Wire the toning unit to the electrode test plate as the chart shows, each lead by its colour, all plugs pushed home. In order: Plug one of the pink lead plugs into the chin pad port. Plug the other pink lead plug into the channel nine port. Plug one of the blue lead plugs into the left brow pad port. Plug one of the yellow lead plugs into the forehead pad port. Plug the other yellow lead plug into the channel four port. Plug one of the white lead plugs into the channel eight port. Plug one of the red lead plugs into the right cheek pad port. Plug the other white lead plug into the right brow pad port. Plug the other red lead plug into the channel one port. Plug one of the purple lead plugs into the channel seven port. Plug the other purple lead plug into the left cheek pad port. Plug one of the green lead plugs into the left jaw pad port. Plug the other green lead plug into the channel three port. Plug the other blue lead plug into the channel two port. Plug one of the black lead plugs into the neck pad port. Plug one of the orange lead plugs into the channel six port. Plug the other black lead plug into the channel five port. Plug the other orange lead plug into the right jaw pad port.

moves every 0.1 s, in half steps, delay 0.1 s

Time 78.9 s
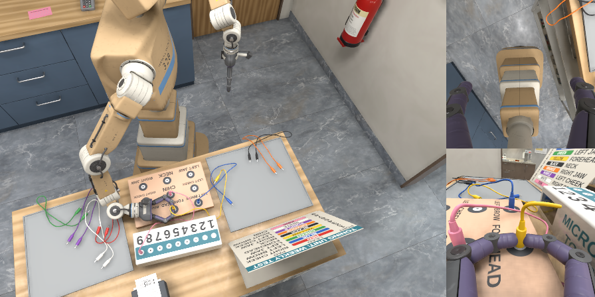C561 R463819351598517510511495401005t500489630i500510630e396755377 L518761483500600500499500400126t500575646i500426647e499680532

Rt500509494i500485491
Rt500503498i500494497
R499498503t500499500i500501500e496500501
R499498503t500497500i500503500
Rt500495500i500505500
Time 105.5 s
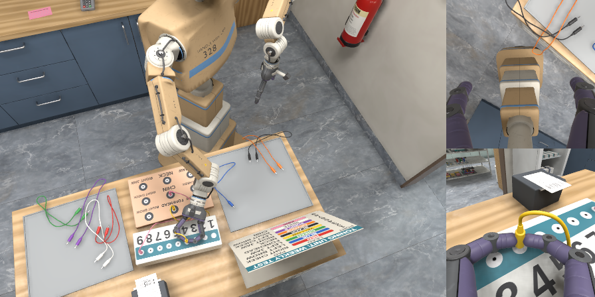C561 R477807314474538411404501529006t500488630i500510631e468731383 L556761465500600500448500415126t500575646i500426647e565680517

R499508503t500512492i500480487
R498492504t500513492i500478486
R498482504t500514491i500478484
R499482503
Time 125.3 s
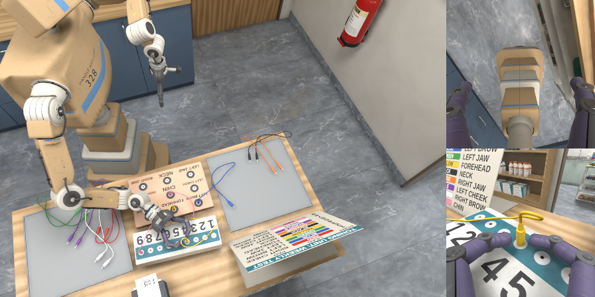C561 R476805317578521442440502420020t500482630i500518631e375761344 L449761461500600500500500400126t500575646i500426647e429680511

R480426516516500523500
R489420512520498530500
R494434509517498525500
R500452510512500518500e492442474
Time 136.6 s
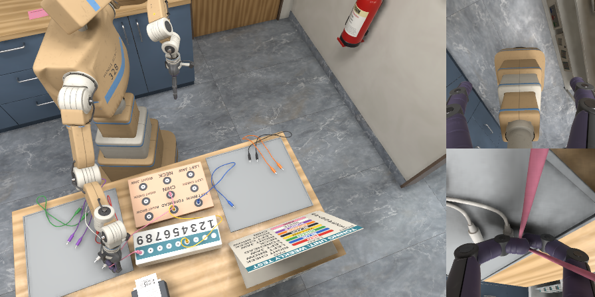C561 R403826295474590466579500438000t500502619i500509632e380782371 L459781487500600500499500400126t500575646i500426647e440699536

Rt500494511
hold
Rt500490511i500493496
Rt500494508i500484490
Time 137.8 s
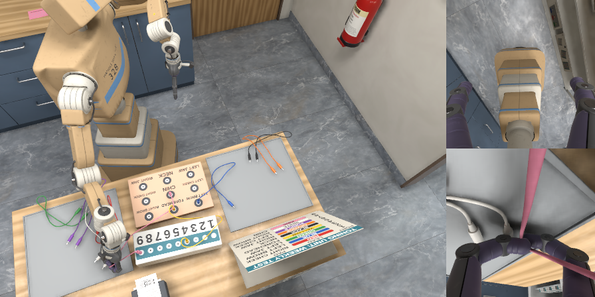C561 R403825295474590466579499438000t500503618i500508631e380782371 L459781486500600500499500400126t500575646i500426647e440700536

Rt500479511i500512499
R486500497t500478513i500512501
R486492497t500477514i500506501
R485480496t500476515i500501501
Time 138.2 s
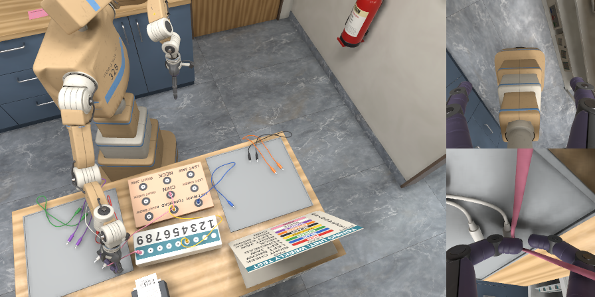C561 R403825295474590466579499438009t500493619i500518630e380782371 L459781487500600500499500400126t500575646i500426647e440699536

R485466496t500475514
R484454498t500474514
R487434499t500476513
R488422501
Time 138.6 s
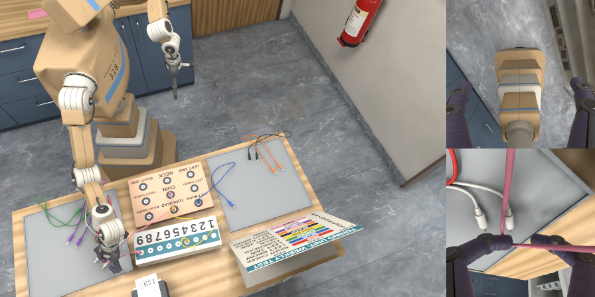C561 R403817295474590466578499438022t500481626i500519631e380781370 L459781486500600500499500400126t500575646i500426647e440699536

R488446501t500484508
R490478500498500501500t500488506
Rt500490505
Rt500492504
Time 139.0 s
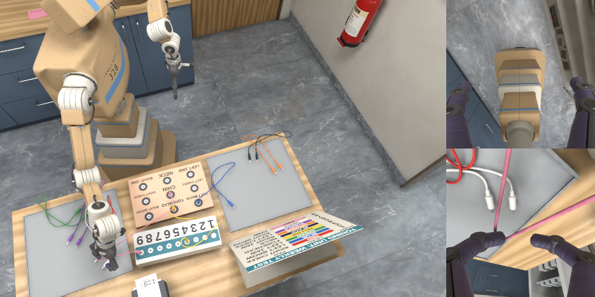C561 R403807296474590466578499438030t500473632i500519631e382779368 L459781486500600500499500400126t500575646i500426647e441699536

R487500499499500498500t500493504
R482520502502498496500t500494504
R479542505508496494500t500494503
R476558504512496492500t500493503
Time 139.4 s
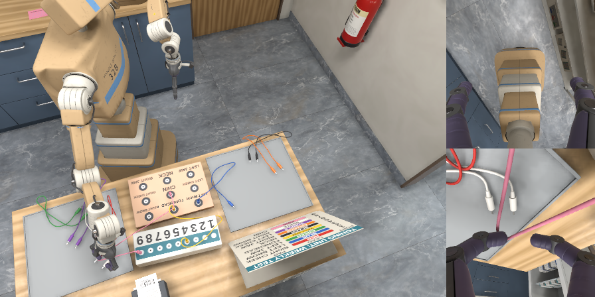C561 R402809296475591467578499438026t500477632i500519631e382780369 L459781486500600500499500400126t500575646i500426647e441699536

R476562504509498492500t500491505
R481556501506498494500t500488507
R487550495t500484509
R490538490500500500500t500480511
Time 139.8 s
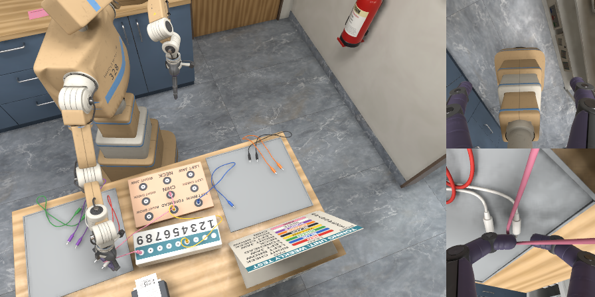C561 R402821297481594473580499440015t500488625i500519631e382783371 L460781487500600500500500400126t500575646i500426647e441699536

R492530488t500490510i500495500
R488520489t500494508
Rt500495508i500495500
R482510495499502498500t500494510i500495500
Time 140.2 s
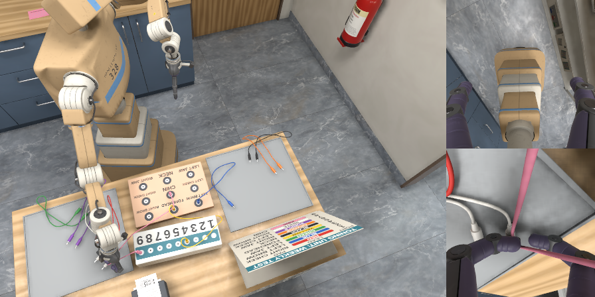C561 R403826296480594474580500441006t500494621i500516631e383782371 L459781487500600500499500400126t500575646i500426647e440699536

Rt500493511i500495500
Rt500492511i500495499
Rt500493511i500494499
Ri500495500
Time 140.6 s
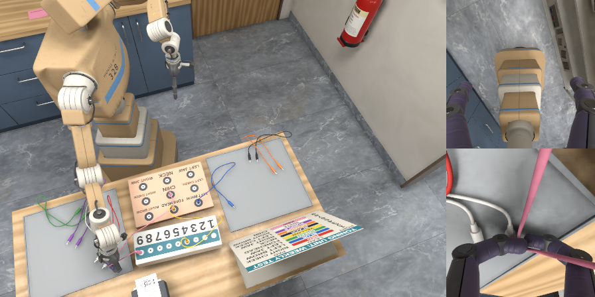C561 R403826296481594473580500441000t500500619i500511631e383782371 L459781487500600500499500400126t500575646i500426647e440699536

Rt500493512i500495500
Rt500493512i500494499
Ri500498499
Rt500494511
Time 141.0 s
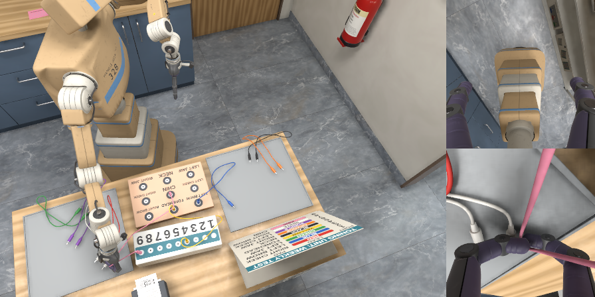C561 R403826296481594473581499441000t500502619i500509632e383782371 L459781487500600500499500400126t500575646i500426647e440699536

hold
Rt500494510
Rt500489510i500497498
Rt500493508i500488493
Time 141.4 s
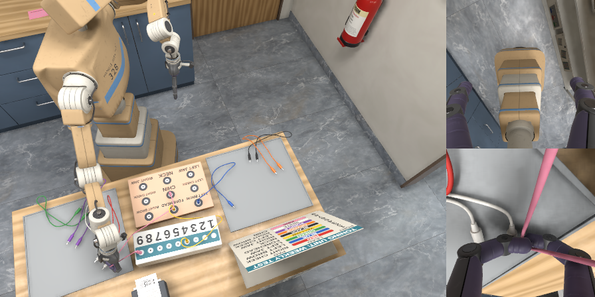C561 R403826296481594473581499441000t500504620i500511632e383782371 L459781487500600500499500400126t500575646i500426647e440699536

Rt500497506i500481487
Rt500501504i500476482
Rt500501505
hold
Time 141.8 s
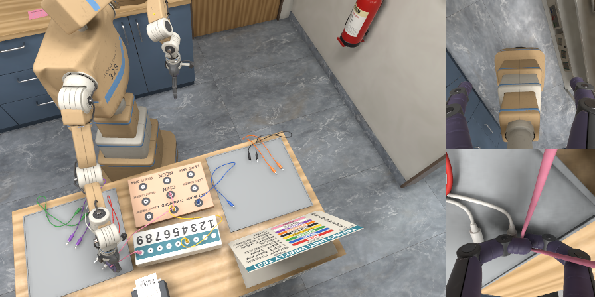C561 R403826296481594473581499441000t500504619i500510631e383782371 L459781487500600500499500400126t500575646i500426647e440700536

R488504496i500477484
hold
hold
R489500498t500500504
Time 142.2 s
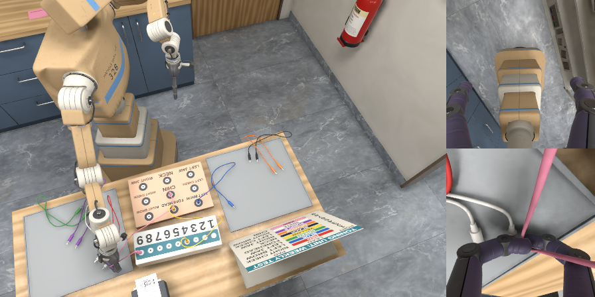C561 R403826296481594473581499441000t500504619i500510631e383782371 L459781487500600500499500400126t500575646i500426647e440699536

R489496498499500498500t500495507i500484489
Rt500485510i500498496
Rt500479511i500509499
R489500498498502501500t500477511i500511499
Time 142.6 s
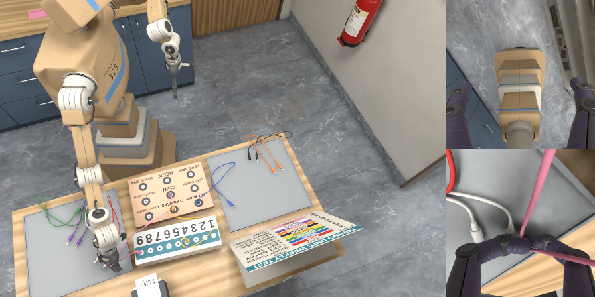C561 R403826296482594473581499442000t500502618i500509631e383783371 L459781486500600500499500400126t500575646i500426647e440700536

Rt500476513i500511501
R486492497t500475514i500505501
R483480497t500475514i500501501
R483466497t500475513
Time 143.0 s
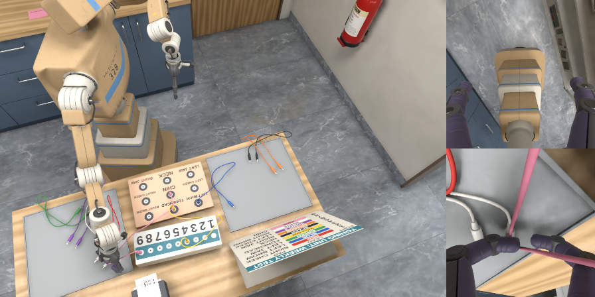C561 R403824296481594472581499442014t500490621i500520630e383782371 L460781487500600500499500400126t500575646i500426647e440699536

R486454497t500475513i500499500
R487434499t500477512
R488422501
R488444501t500485507
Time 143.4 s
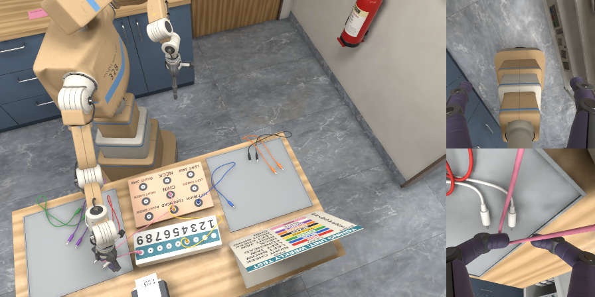C561 R403814296481594472581499441026t500477629i500520631e384780369 L459781486500600500499500400126t500575646i500426647e440699536

Rt500489505
Rt500491504
R489494498t500493504
R489498498t500494504
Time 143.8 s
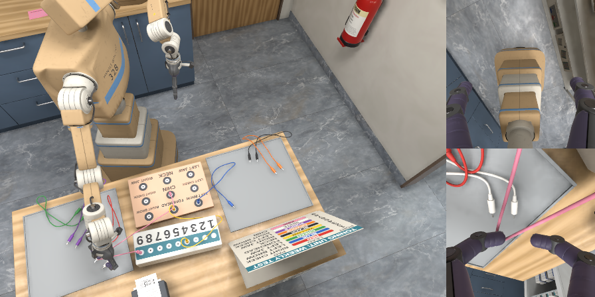C561 R403808297481594473581499441029t500474633i500519631e385779368 L459781486500600500499500400126t500575646i500426647e441699536

R486518500500502500500t500495503
R481542501500504500500t500495503
R479554502498506501500t500494503
R479558502t500492504
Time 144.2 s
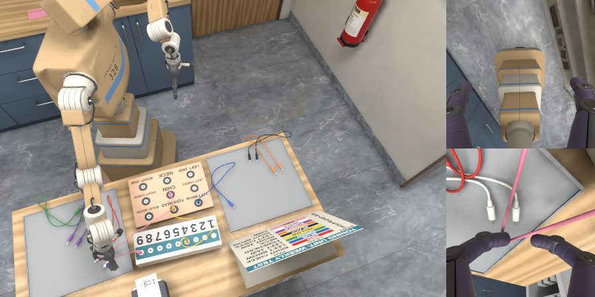C561 R402814297481595474580500439022t500481630i500519631e384780369 L459781486500600500499500400126t500575646i500426647e441699536

R483554497500502500500t500489505
R488546493500502500500t500486507
R492536488t500483510
R494528487t500491509i500495500
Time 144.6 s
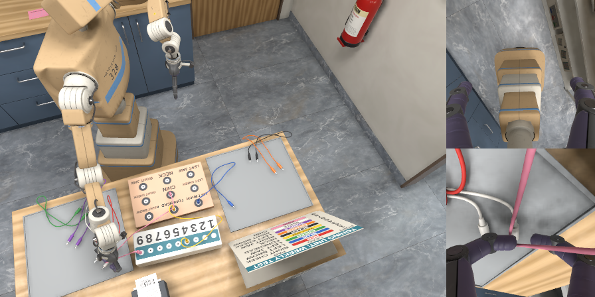C561 R403823297479594474579501438015t500488624i500519631e383782371 L459781487500600500499500400126t500575646i500426647e440699536

R489518491t500495508
Rt500496507i500495500
Rt500495509i500495500
Rt500494510i500495500
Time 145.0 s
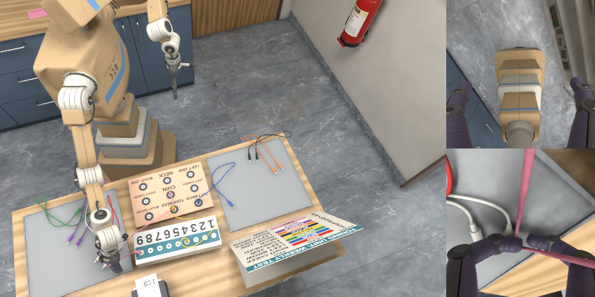C561 R403826296479594474579501438003t500495620i500514631e383781370 L459781486500600500499500400126t500575646i500426647e440699536

Rt500493510i500495500
Rt500494510i500495500
Rt500494510i500494499
Rt500494510i500494499
Rt500494511i500493499
Rt500494510
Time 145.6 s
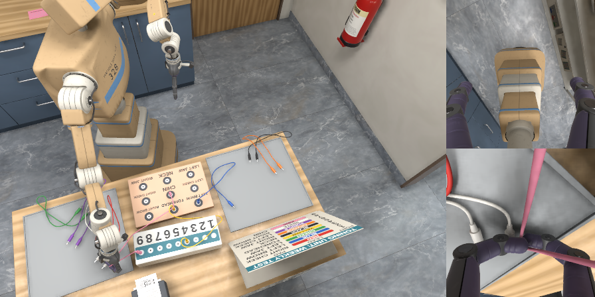C561 R403826296480594474579500439000t500500620i500509632e383781370 L459781486500600500499500400126t500575646i500426647e440699536

Rt500494510i500497498
Rt500495509
hold
hold
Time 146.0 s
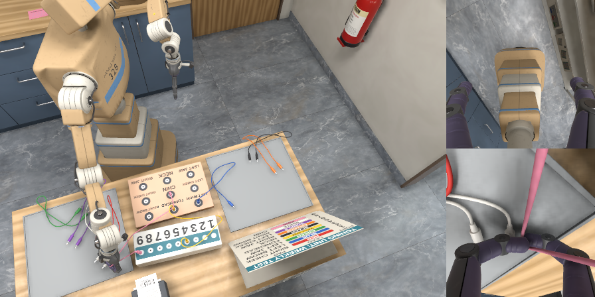C561 R403826296480594474579500439000t500502620i500510633e383782370 L459781487500600500499500400126t500575646i500426647e440699536

Rt500493508i500488493
Rt500497505i500480487
Rt500501503i500474481
Ri500476482
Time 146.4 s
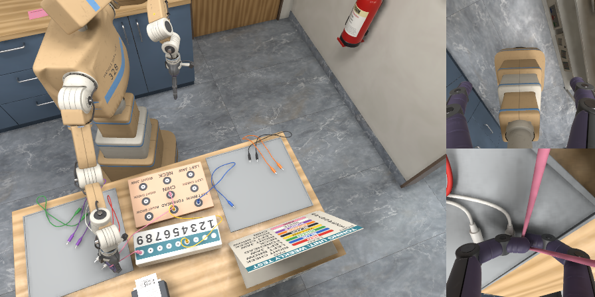C561 R403826296480594474579500439000t500502620i500509632e383782370 L459781486500600500499500400126t500575646i500426647e440700536

hold
hold
R489498498t500501504i500479484
R489494498500500500500t500494507i500489491
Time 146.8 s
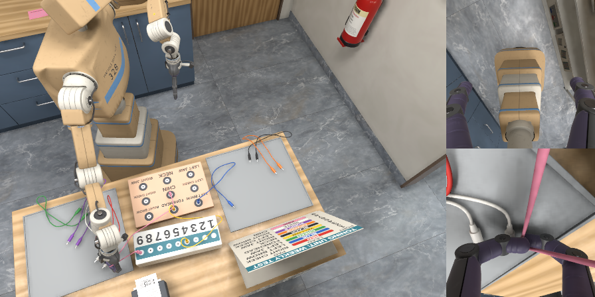C561 R403826296480594474579500439000t500502620i500508631e383782370 L459781486500600500499500400126t500575646i500426647e440699536

Rt500485508i500504497
Rt500485508i500511499
Rt500478511i500513500
R490498500t500477512i500509501
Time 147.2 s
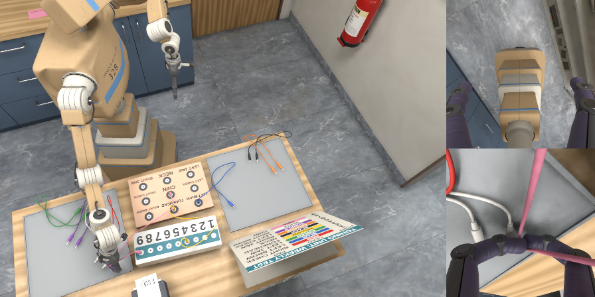C561 R403825296480595474580500439000t500497619i500511630e383782370 L459781486500600500499500400126t500575646i500426647e440699536

R489490498t500476512i500504500
R486480497t500477512
R485466496t500477513
R486450497t500478512i500499500
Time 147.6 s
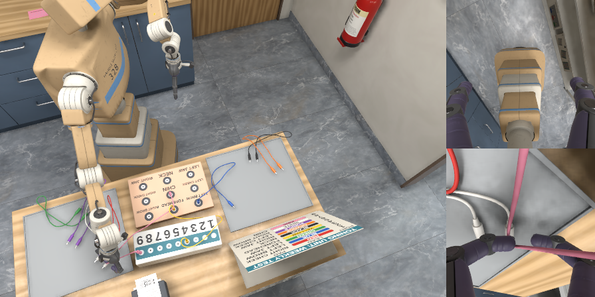C561 R404822296480594474579501439019t500485623i500520630e384781370 L459781486500600500499500400126t500575646i500426647e440699536

R488432501t500481511
R491420501
R491444501t500489506
R490474500t500493504
